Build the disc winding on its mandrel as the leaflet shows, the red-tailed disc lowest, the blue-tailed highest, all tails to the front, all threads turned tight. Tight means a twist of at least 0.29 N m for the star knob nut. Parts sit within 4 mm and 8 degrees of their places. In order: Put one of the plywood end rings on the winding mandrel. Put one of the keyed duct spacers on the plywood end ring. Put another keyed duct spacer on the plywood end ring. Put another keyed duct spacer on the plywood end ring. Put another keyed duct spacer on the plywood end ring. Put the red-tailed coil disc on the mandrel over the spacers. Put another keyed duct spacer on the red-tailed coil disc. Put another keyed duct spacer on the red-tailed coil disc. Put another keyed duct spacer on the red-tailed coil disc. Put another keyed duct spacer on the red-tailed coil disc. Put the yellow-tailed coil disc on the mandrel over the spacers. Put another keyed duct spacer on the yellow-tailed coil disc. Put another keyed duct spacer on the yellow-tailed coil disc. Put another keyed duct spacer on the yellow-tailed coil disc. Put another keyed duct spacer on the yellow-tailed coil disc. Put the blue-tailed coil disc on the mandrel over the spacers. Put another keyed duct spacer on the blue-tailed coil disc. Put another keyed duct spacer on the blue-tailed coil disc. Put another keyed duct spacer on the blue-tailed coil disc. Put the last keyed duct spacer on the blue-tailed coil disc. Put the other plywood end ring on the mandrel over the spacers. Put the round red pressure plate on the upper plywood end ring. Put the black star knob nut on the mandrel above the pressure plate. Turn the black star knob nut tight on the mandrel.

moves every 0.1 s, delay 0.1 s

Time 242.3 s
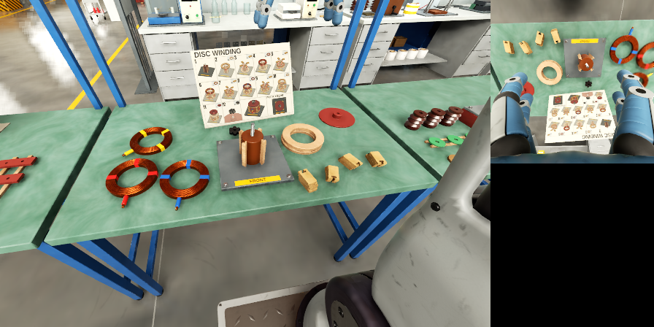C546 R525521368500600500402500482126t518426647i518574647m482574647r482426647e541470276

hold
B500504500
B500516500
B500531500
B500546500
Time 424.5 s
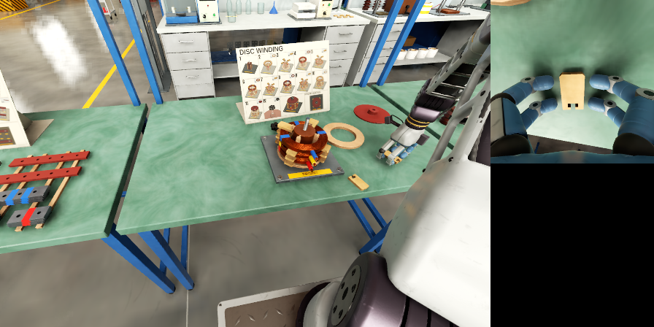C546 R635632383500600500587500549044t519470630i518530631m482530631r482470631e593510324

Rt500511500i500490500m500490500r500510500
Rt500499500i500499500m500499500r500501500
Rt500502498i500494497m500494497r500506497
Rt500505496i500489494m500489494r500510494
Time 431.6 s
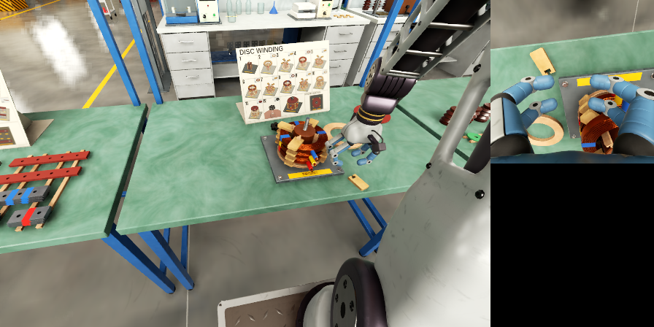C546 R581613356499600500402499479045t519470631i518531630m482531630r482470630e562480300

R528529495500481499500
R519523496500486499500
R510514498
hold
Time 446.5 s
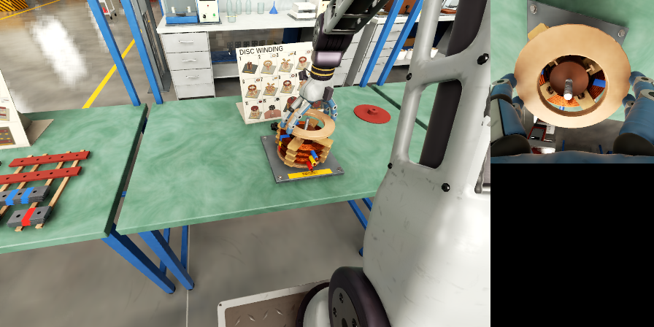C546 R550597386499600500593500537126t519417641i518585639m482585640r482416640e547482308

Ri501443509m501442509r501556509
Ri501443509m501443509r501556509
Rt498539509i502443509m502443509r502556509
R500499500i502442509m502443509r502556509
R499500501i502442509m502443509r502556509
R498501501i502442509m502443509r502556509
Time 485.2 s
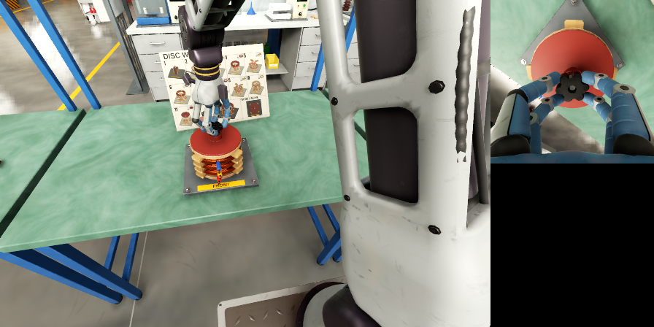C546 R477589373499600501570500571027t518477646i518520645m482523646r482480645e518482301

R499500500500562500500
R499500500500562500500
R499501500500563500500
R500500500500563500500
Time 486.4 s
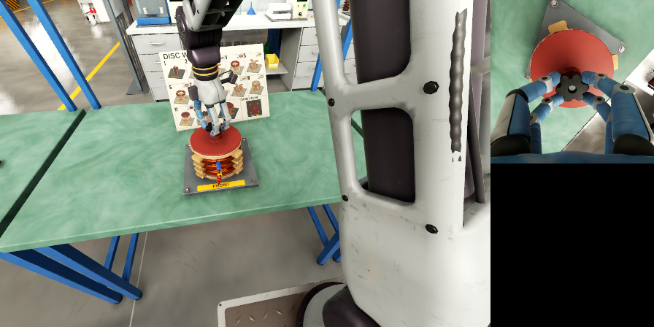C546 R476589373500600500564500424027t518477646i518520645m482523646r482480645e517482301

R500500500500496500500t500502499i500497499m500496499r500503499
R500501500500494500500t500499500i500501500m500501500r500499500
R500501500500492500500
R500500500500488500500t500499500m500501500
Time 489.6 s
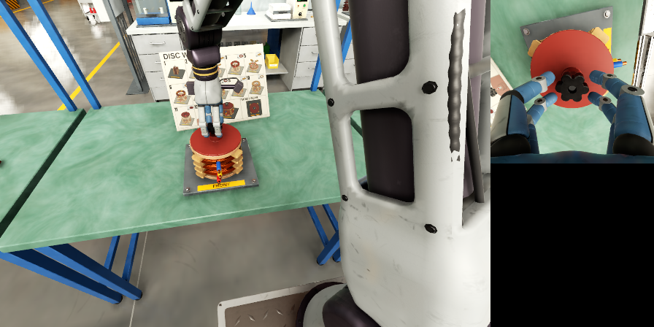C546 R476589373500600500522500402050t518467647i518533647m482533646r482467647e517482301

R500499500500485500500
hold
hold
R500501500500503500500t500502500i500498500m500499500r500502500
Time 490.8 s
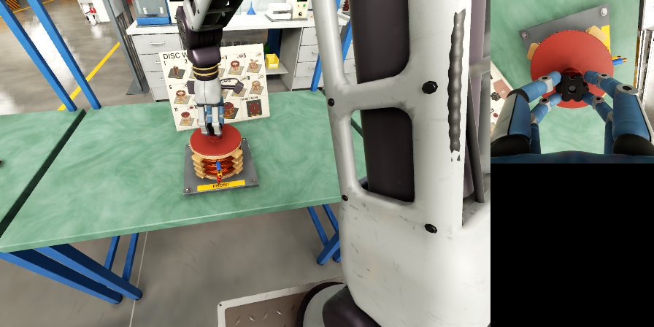C546 R476589373500600500475500403030t519477647i518524646m482523647r482477646e518482301

R500500500500561500500t500513496i500484495m500484494r500516495
R500500500500561500500r500514496
R500500500500562500500
R500500500500562500500
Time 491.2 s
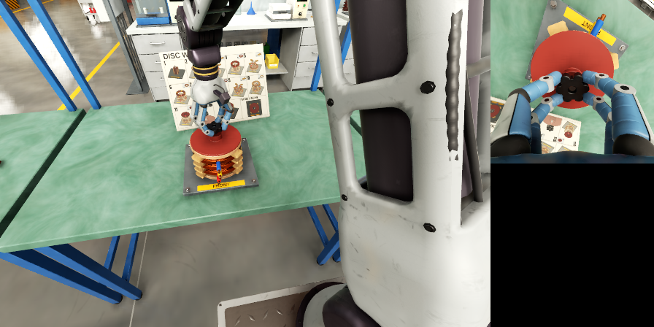C546 R476589373500600499410500456027t519478647i518521646m482522646r482479646e517483302

R500500500501562500500r500513496
R500500500501561501500
R500500500500561501500
R500500500500562501500
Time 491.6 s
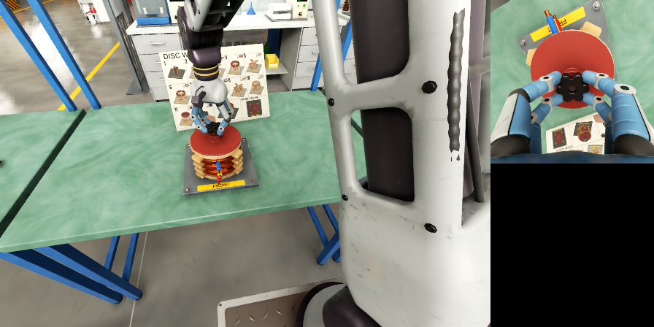C546 R477589373499600500408500540027t519478647i518521646m482522646r482479646e518482302

R500500500500562500500
R499500500501562500500
R499500500500562500500
R500500500501561500500
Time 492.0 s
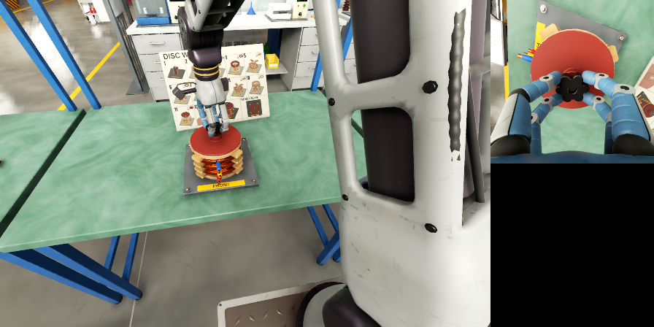C546 R476589373499600500472500596027t519478647i518521646m482522646r482479646e518482302

R500500500501561500500
R500500500501562501500
R500500500500562501500
R500500500500562500500
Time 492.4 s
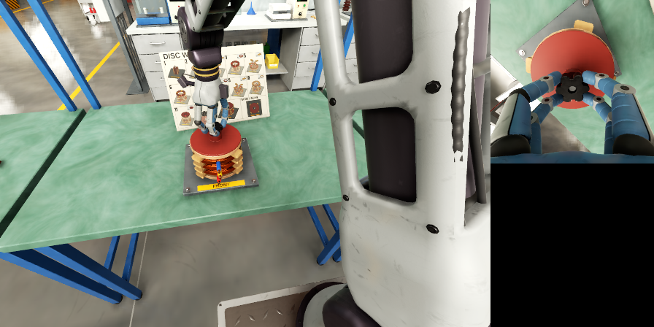C546 R476589373499600501555500583027t519478646i518521646m482522646r482479646e518482301

R500500500500562500500
R500500500501561500500
R500500500501561500500
R500500500500562500500
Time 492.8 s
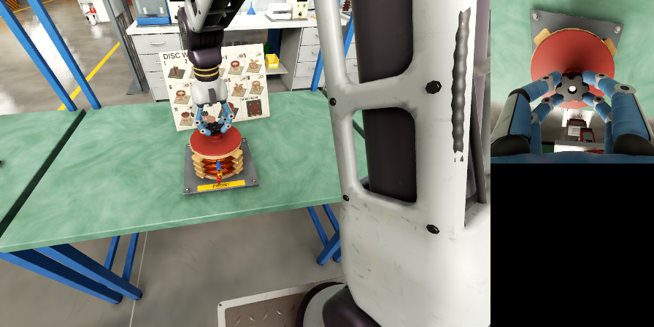C546 R476590373500600501599500512027t519478646i518521646m482522646r482479646e518482301

R500500500500562500500
R500500500500562500500
R500500500500558500500
R500500500500537500500
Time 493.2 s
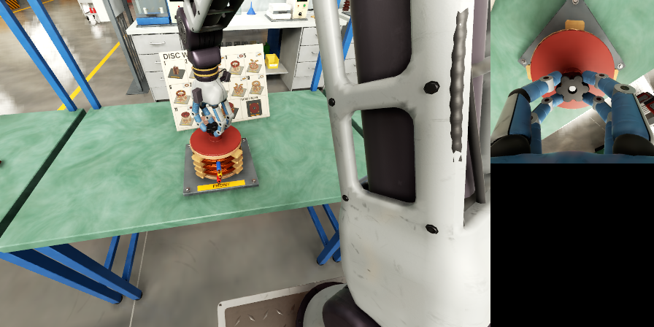C546 R476590373500600501574501432027t519478646i518521646m482522646r482479646e518482301

R500500500500515500500
hold
hold
R500500500500498500500t500509497i500490497m500489497r500510497
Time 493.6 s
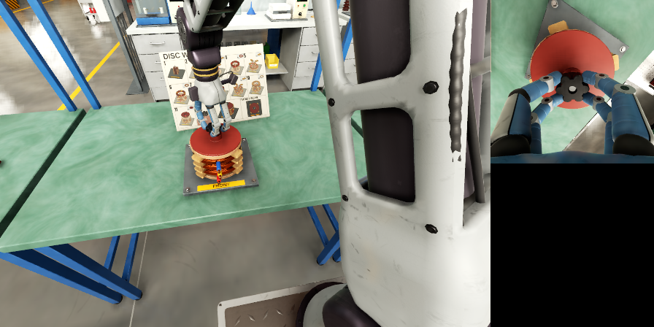C546 R476590373500600501564501423027t519478646i518521646m482522646r482479646e518482301

R500500500500496500500t500503499i500496499m500496499r500503499
R500500500500494499500t500499500i500500501m500501500r500499500
R500500500500492499500i500501500
R500500500500488500500t500499500m500501500
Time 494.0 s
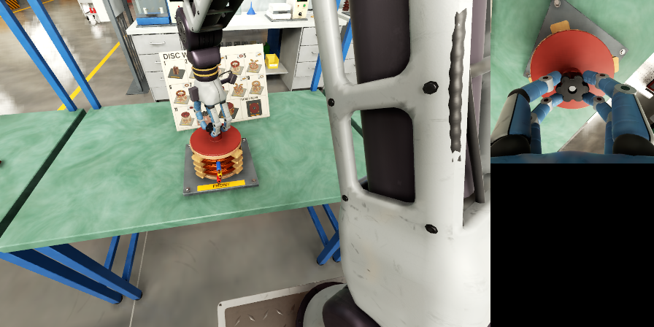C546 R476590373501600501570500428030t519477647i518524647m482524647r482477646e517482301

R500500500500481500500t500499500i500500499m500501500r500499500
R500500500499464500500t500497500i500502499m500503500r500498500
R500500500499448500500t500493500i500506500m500507500r500494500
R501500500500440500500t500491500i500509500m500508500r500490500
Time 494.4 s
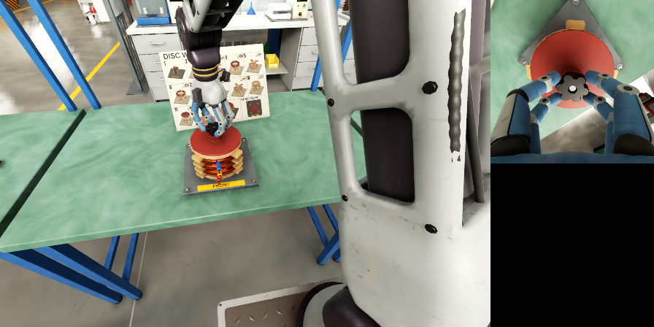C546 R476590373500600500595500468038t519474647i518528646m482526647r482473647e517482301

R501500499500438500500i500509500m500507500r500490500
R500500500499438500500i500504500r500495500
R500500500499438500500r500499500
R500500500500438500500i500498500r500502500
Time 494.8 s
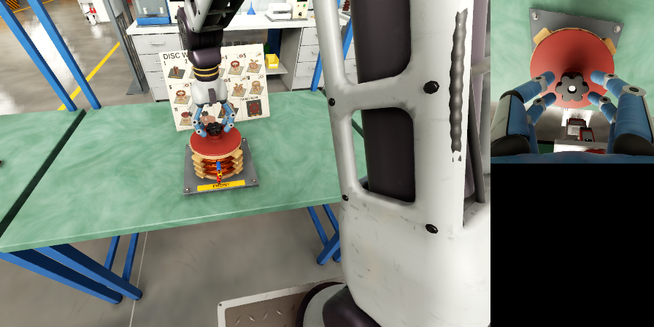C546 R476590373500600500585500552051t519467647i518534646m482533647r482465647e518482301

R500500500500438500500
R500500500499438500500r500501500
R500500500499438500500
R500500500499438500500
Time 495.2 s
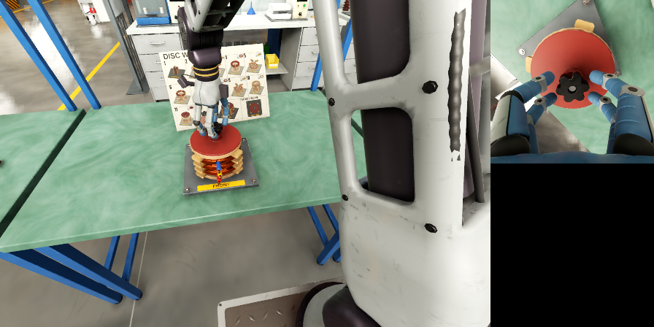C546 R477589373500600500514500599050t519467647i518533646m482533647r482467647e518482302

R500500500499438500500
R500500500499438500500
R500500500500438500500
R499500500500438500500
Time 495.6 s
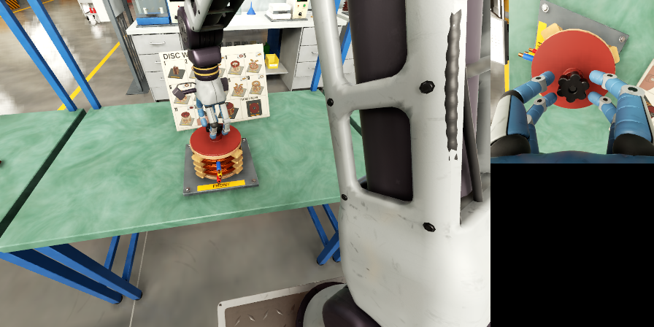C546 R477590373500600499433501574050t519467647i518533646m482533647r482467647e517483302

R500500500499438500500
R500500500499438500500
R500500500499438500500
R500500500500438500500
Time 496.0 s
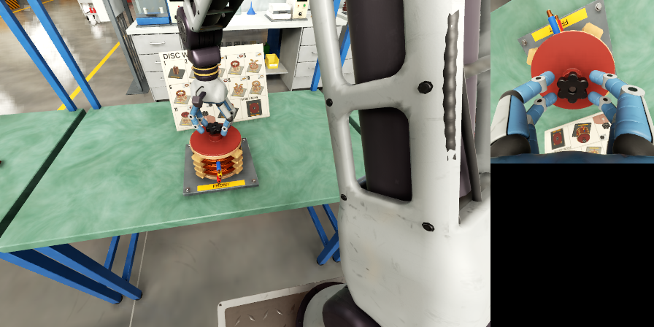C546 R476589373501600499400501495050t519467647i518533646m482533647r482467647e517483302

R500500500500438500500
R500500500500438500500
R500500500499438500500
R500500500499438500500
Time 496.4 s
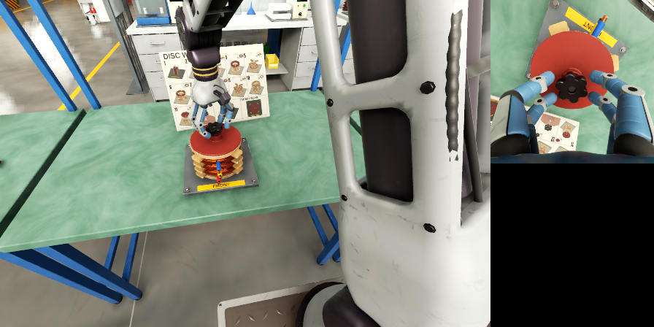C546 R476590373501600500440500420050t519467647i518533646m482533647r482467647e517483302

R500500500500438500500
R500500500500438500500
R500500500500442500500
R500500500500462500500
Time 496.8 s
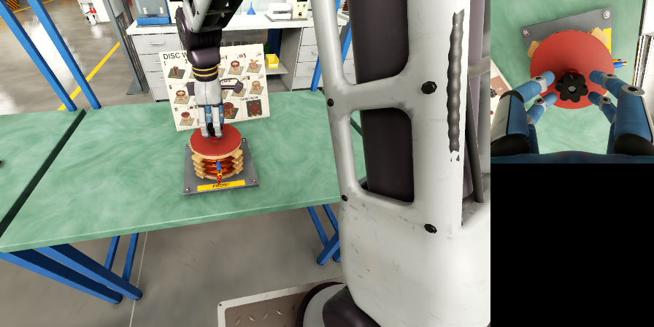C546 R476590373501600500521500402050t519467647i518533646m482533647r482467647e517482301

hold
R500500500500497500500
hold
hold
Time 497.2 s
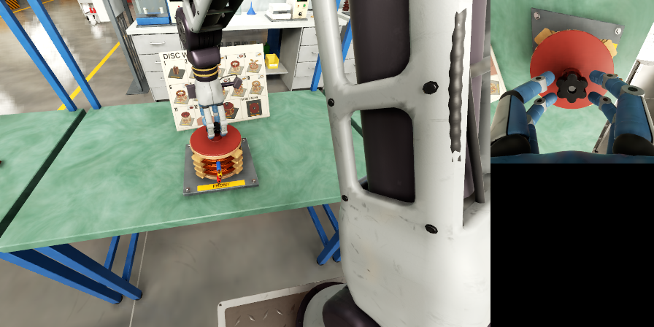C546 R476590373501600501535500406050t519467647i518533646m482533647r482467647e517482301

R500500500500504500500t500502500i500499500m500498500r500502500
R500500500500507500500t500505500i500495500m500495500r500505500
R500500500500508500500t500509500i500492500m500491500r500508500
R500500500500510500500t500510500i500489500m500489500r500511500
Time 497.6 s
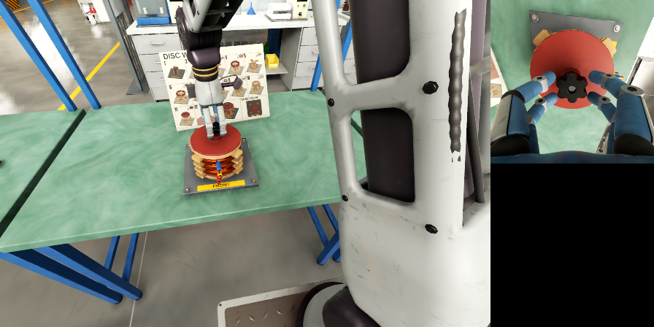C546 R476590373501600501528500404041t519472647i518529646m482529647r482471647e517482301

R500500500500515500500t500502500i500499500m500498500r500502500
R500500500500522500500t500503499i500495499m500495499r500505499
R500500500500537500500t500506498i500491497m500491497r500510497
R500500500500551500500t500508497i500488496m500489496r500512496
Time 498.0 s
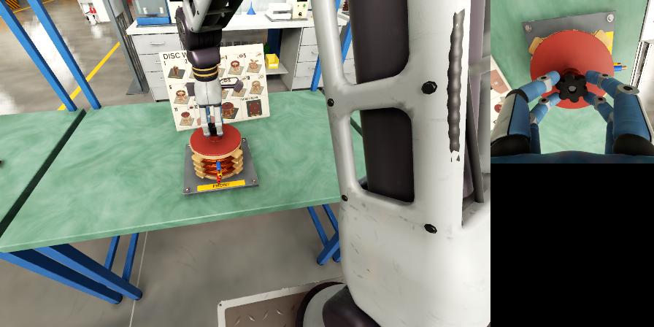C546 R476590373501600500495500400032t519477646i518525646m482522646r482475646e517483301

R500500500500559500500m500491497
R500500500500561500500t500505498i500490497m500491497r500511496
R500500500500562500500m500492497
R500500500500562500500
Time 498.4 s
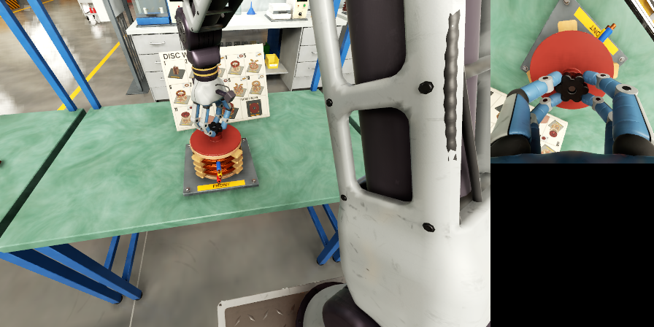C546 R476590373501600499422500438028t519479645i518523645m482520645r482477646e517483302

R500500500501562500500
R500500500501561500500r500511497
R500500499500561500500
R501500499500562500500
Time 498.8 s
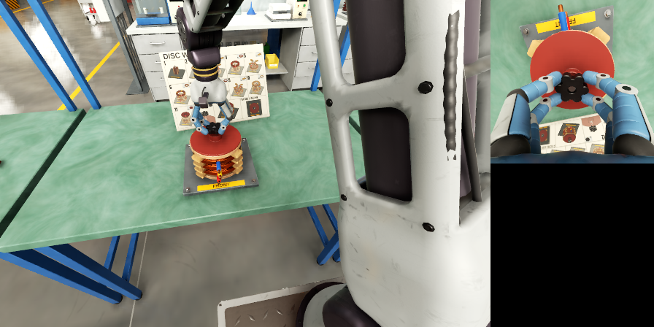C546 R476590373500600499402500520028t519479645i518523645m482520645r482477646e517483302

R500500499500562500500
R500500499500562500500
R500500499500561500500
R500499499500561500500
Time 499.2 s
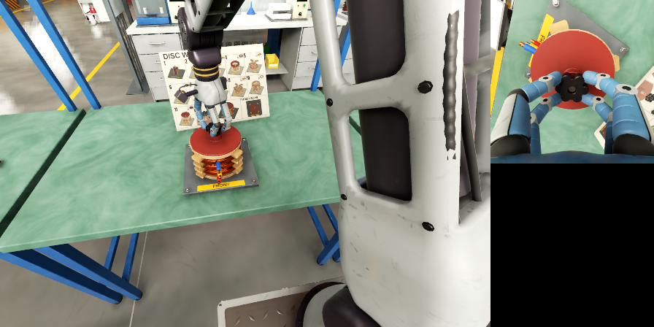C546 R476590373500600499452501588028t519479645i518523645m482521645r482477646e517483302

R500499499501562500500
R500500499501562500500r500510497
R500500499500562500500
R500499500500561500500
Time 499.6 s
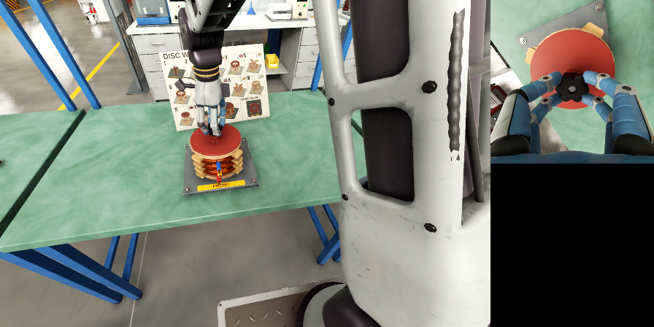C546 R477590373499600500536500593028t519479645i518523645m482521645r482477646e518482302

R500500500500561500500
R500500500500562500500
R500499500500562500500
R500499500501562500500
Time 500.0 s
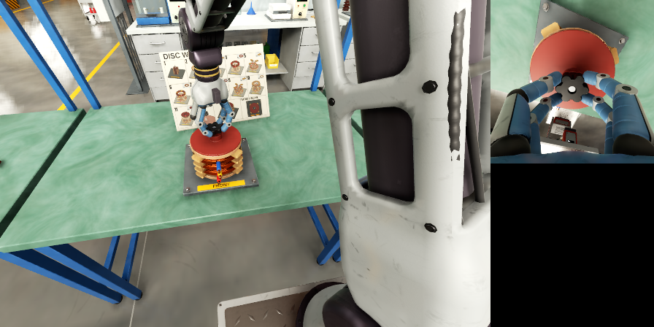C546 R477590373499600500595501532028t519479645i518523645m482521645r482477646e518482302

R500500500501561499500
R500500500500561500500
R500499500500562500500
R500499500500558500500
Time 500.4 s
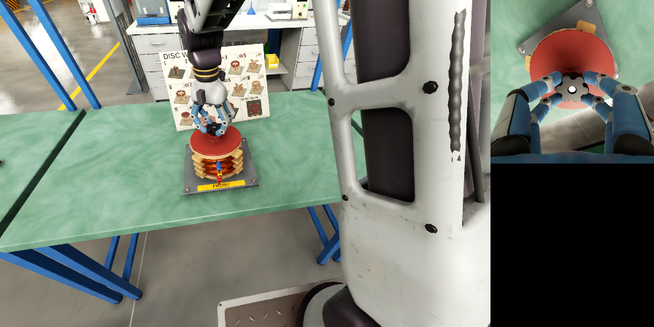C546 R477590373500600501586500449028t519479645i518523645m482520645r482477646e518482301

R500500500500537500500
R500499500500515500500
hold
hold
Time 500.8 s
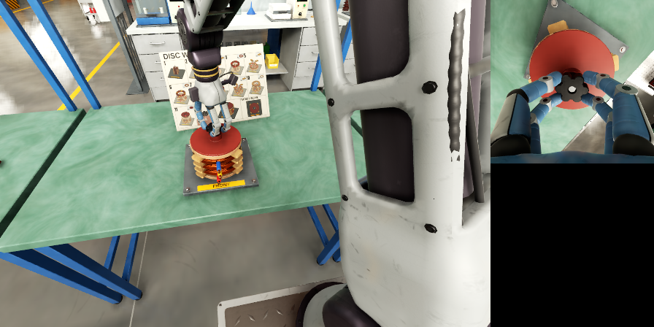C546 R476590373500600501564500423028t519479645i518523645m482520645r482477646e517482301

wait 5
R500498500500498500500t500502500i500495499m500496499r500505499
R500498500500496500500t500499500i500499500m500499500r500501500
R500499500500495500500i500501500m500501500r500499500
R500499500500493500500m500501500
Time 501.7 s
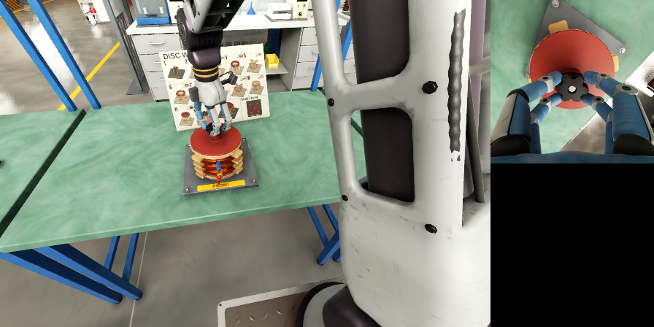C546 R476590373500600501567500426030t519478645i518524646m482521645r482476646e517482301

R500500500500488500500t500499500i500500499m500502500
R500500500500480500500t500498500i500500499m500502500r500500499
R500500500500464500500t500495500i500504499m500506500r500496499
R500500500500449500500t500491501i500508500m500510501r500492500
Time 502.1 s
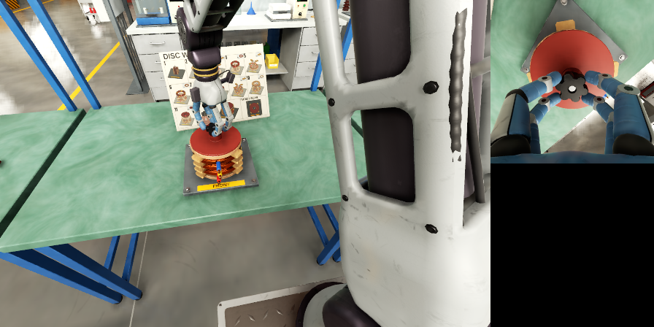C546 R476590373500600501582500443034t519477645i518526645m482523645r482474646e518482301

R500500500500440500500t500490501i500509501m500511501r500492500
R500500500500438499500t499492501i500505501m500510501r500496501
R500500500500438499500t500497501i500501501m500504501
R500500500500438500500m500500501
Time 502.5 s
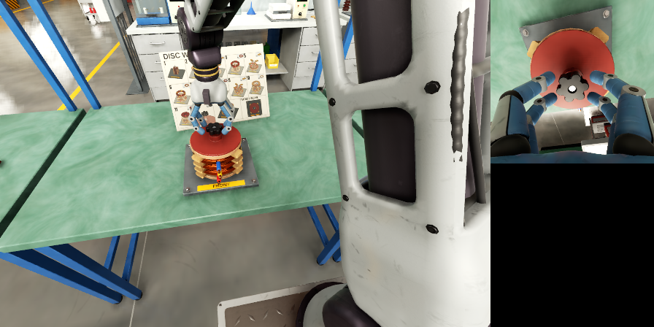C546 R476590373500600501598500522052t518466646i518534646m482534646r482467646e518482301

R501500500499438500500t500501500
R500500500499438500500
R500501500500438500500m500499500
R500500500500438500500
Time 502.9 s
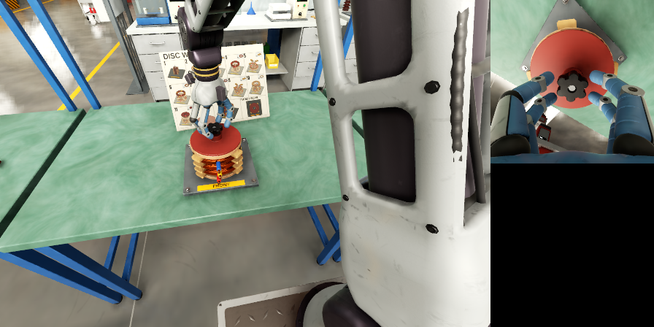C546 R476590373500600500545500589050t518467647i518533647m482533647r482467646e518482301

R500500500500438500500
R500500500499438500500
R500500500499438500500
R500500500500438500500
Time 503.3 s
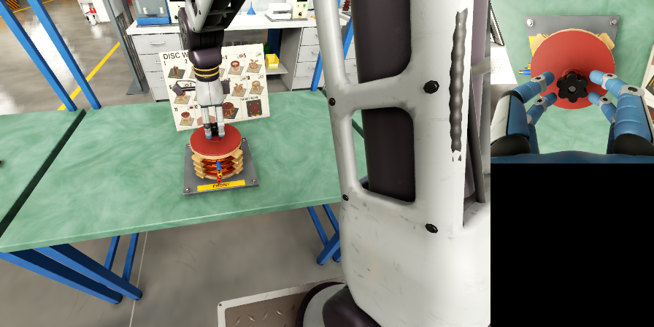C546 R477590373499600500460500592050t518467647i518533647m482533647r482467646e518482302

R500500500500438500500
R500500500500438499500
R500500500500438499500
R500500500500438500500
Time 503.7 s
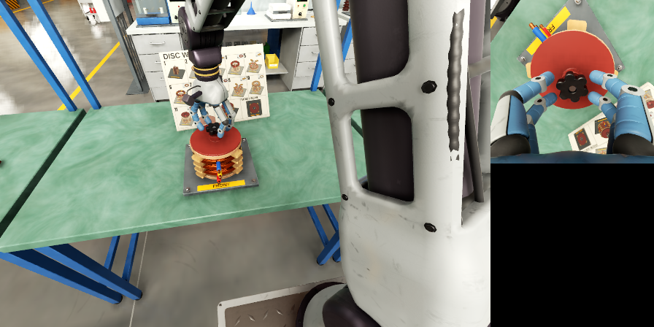C546 R477590373500600500404500528050t518467647i518533647m482533647r482467646e517483302

R500500500499438500500
R500500500499438500500
R500500500500438500500
R500500500500438500500
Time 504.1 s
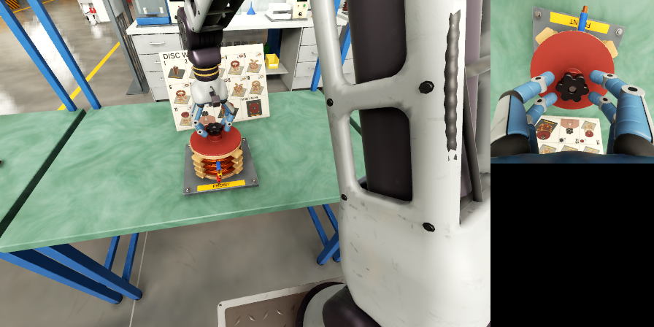C546 R477590373500600499417500444050t518467647i518533647m482533647r482467646e518483302

R500500500500438499500
R500500500500438500500
R500500500500438500500
R500500500500443500500
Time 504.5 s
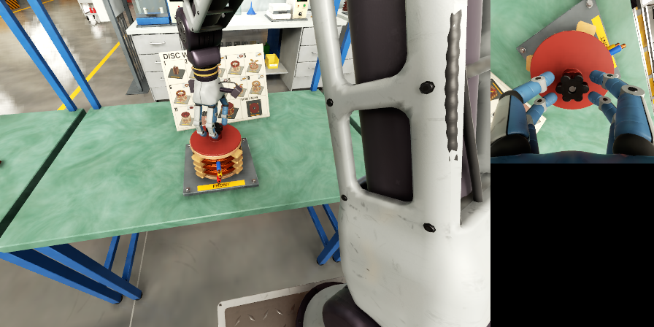C546 R477590373500600500490500400050t518467647i518533647m482533647r482467646e517483302

R500500500500463500500
R500500500500485500500
hold
hold
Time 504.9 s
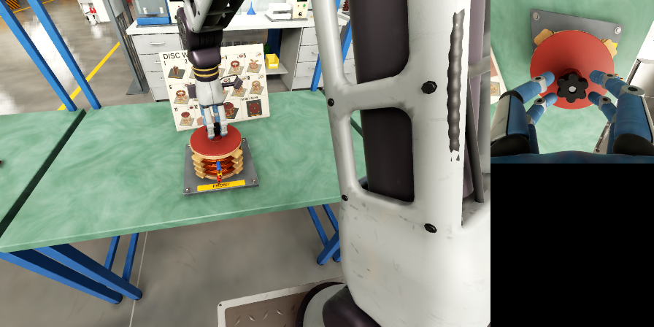C546 R477590373500600500534500406050t518467647i518533647m482533647r482467646e517482301

hold
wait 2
R500501500
hold
hold
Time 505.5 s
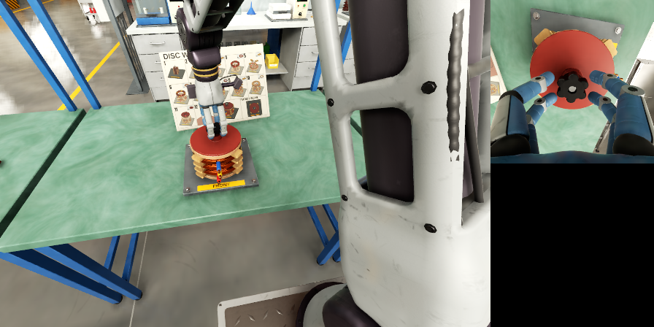C546 R476590373500600500534500406050t518467647i518533647m482533647r482467646e517483302

hold
R500500500500503500500t500502500i500498500m500498500r500502500
R500500500500506500500t500505500i500495500m500494500r500505500
R500500500500508500500t500508500i500492500m500491500r500508500
R500500500500510500500t500510500i500489500m500489500r500511500
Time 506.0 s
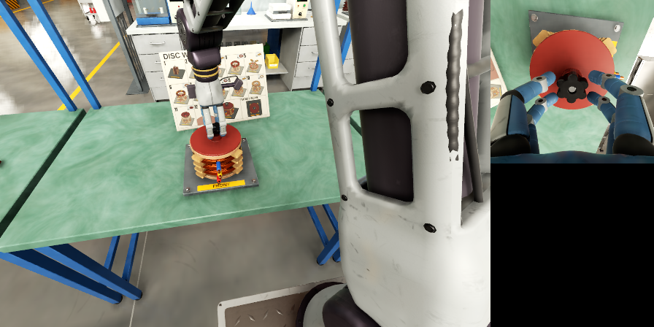C546 R476590373500600500527500404042t518471647i518529647m482529647r482471647e517483302

R500500500500514500500t500502500i500498500m500498500r500502500
R500500500500521500500t500503499i500495499m500493498r500505499
R500500500500537500500t500507497i500490496m500488495r500510496
R500500500500552500500t500510497i500486496m500485495r500514496
